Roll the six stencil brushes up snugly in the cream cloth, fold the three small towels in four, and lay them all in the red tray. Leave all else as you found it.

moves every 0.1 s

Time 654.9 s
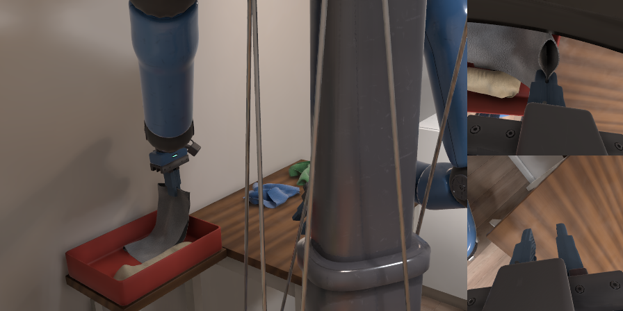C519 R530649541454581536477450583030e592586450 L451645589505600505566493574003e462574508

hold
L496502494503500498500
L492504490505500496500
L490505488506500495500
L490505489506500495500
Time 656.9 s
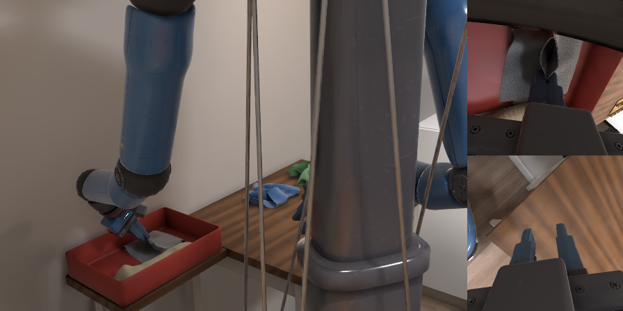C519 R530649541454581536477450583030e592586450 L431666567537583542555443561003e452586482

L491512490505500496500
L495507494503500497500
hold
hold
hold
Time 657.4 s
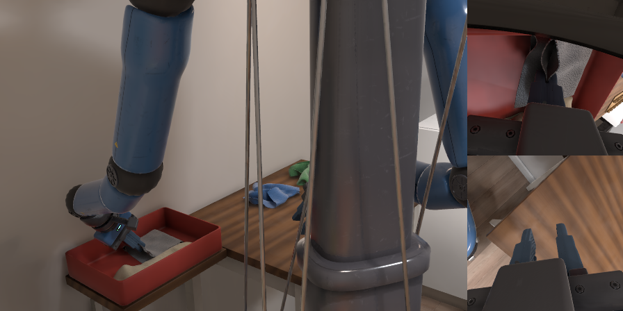C519 R530649541454581536477450583030e592586450 L429670564541579546553438559003e449586482

L500501499
L499503498500500500510
L499501500500500500505
L500499502500500500509
L502498502
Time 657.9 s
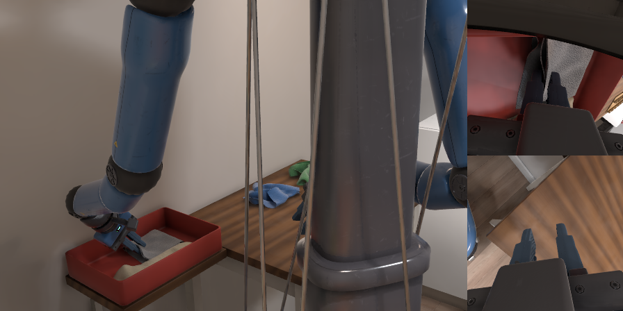C519 R530649541454581536477450583030e592586450 L429670564541579546553439559005e449585482

L503497502500500500513
L502497502
L501497501
L498497498
L495497493
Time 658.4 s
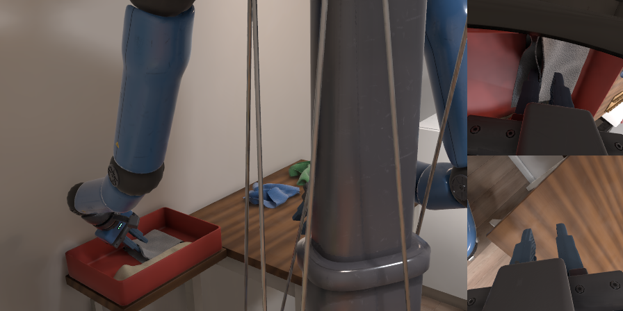C519 R530649541454581536477450583030e592586450 L429669564541579546553439559018e449586482

L492497491
L490497490
L491496490
L493494492
L497487494497500503500
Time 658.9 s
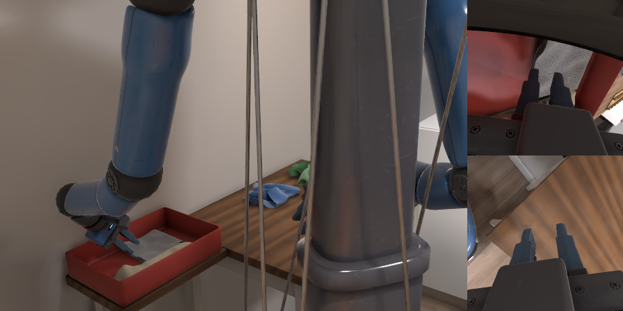C519 R530649541454581536477450583030e592586450 L425667559541579546553439559018e449587478

L501479495494500505500
L504474494492500506500
L504471494492500507500
L504471494493500507500
L505473494493500506503
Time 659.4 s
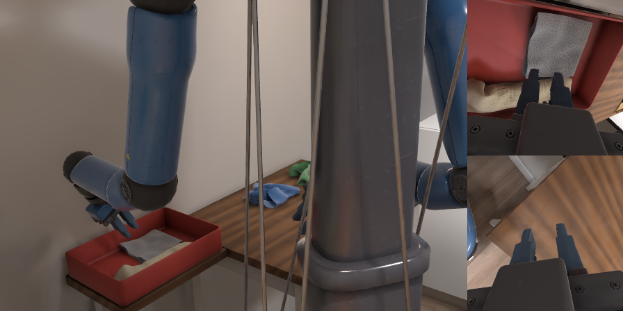C519 R530649541454581536477450583030e592586450 L426653556530589535559454566018e457590473

L510477494493500505500
L514482494494500505506
L517485494495500505500
L519485495495500504503
L521485495494500504500
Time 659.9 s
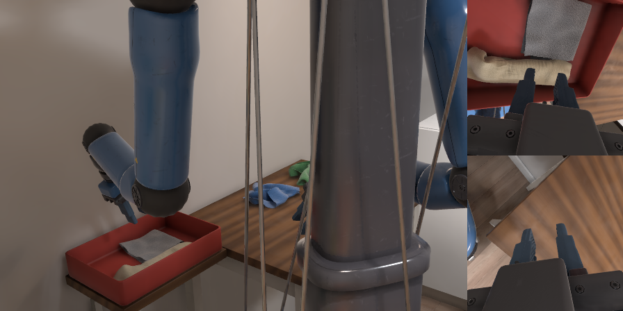C519 R530649541454581536477450583030e592586450 L434642553521595525563467571027e462592470

L522486494494500504503
L522487495494500505500
L522489495495500504500
L514494497497500502500
hold
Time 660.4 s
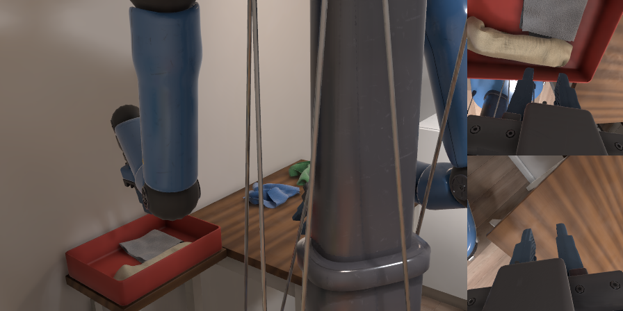C519 R530649541454581536477450583030e592586450 L444636550514598516565479573030e466592468

L500499500
hold
L500500500 B500499501
B498494510
B494485526
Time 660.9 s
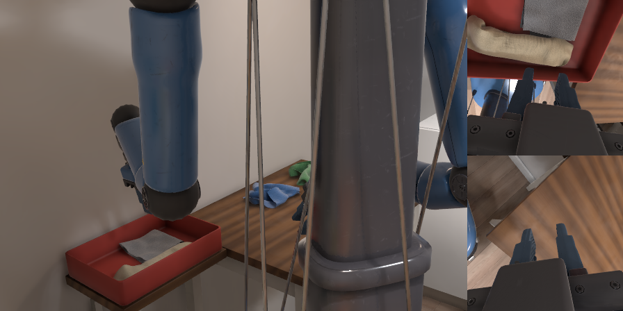C519 R530649541454581536476450583030e593586451 L444636550514598516564479574030e467592467

B490474543
B487466555
B486462562
B486462563
B487466557
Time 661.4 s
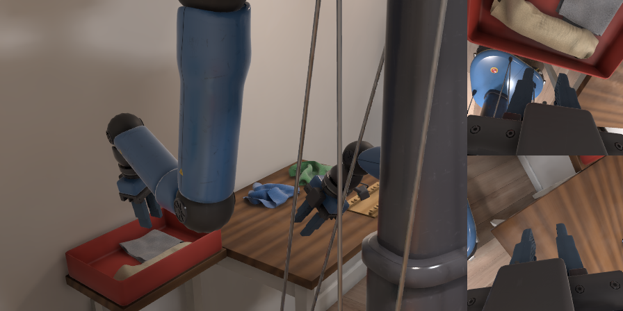C519 R530649539448581527461450577030e610586463 L444636531511598518549479584030e483592453

B490473546
B494483531
B498493514
B499493508
B498484515
